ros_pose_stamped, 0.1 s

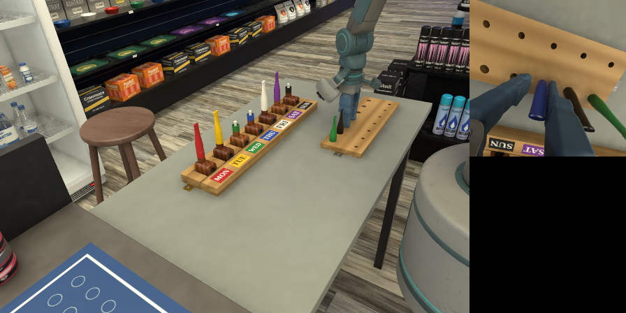R 506 -169 32, 0 1 -100, -29 96 1, 31. Base. Camera -75 642 559, 69 -47 -55, -60 -80 -8
pose: {position: {x: 0.5058, y: -0.1693, z: 0.0319}, orientation: {x: 0.144, y: -0.990, z: -0.003, w: 0.000}}
gripper: {position: 0.0305}
base: {forward: 0.0000, left: 0.0000, turn_left: 0.000}

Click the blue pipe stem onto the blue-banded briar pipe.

pose: {position: {x: 0.5067, y: -0.1691, z: 0.0324}, orientation: {x: 0.145, y: -0.989, z: -0.003, w: 0.000}}
gripper: {position: 0.0000}
base: {forward: 0.0001, left: 0.0000, turn_left: 0.000}
